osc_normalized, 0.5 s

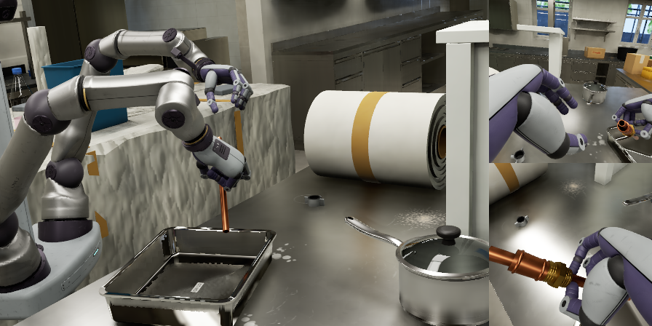R 582 -217 1062, -31 55 -78, 94 4 -34, 0, tips 17 38 113, 24 63 115, 5 32 79, -11 28 70. L 573 -6 1200, 9 -73 -68, -94 17 -30, 42, tips 17 -22 137, 25 -80 138, 5 -81 138, -14 -81 134. Camera 837 -1513 1472, -15 95 -27, 99 13 -9

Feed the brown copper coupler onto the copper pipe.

[-0.125, -0.661, -0.105, -0.166, -0.199, 0.061, 1.00, 0.000, 0.000, 0.000, 0.000, 0.000, 0.000, 0.000, 0.000, 0.000, 0.000, 0.000, 0.000, -0.022, 0.088, 0.011, 0.000, 0.000, 0.000, 0.21, 0.000, 0.000, 0.000, 0.000, 0.000, 0.000, 0.000, 0.000, 0.000, 0.000, 0.000, 0.000]
